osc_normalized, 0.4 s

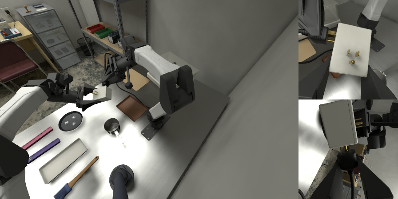R 309 -209 244, 53 75 -41, 4 46 89, 29. L 294 -149 212, -53 -74 -42, -71 65 -26, 55. Camera -110 -55 637, 41 -44 -80, -74 -68 0

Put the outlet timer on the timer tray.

[-0.013, 0.010, -0.004, 0.006, 0.018, 0.008, 0.34, 0.012, -0.014, 0.008, 0.003, 0.018, 0.018, -0.19]
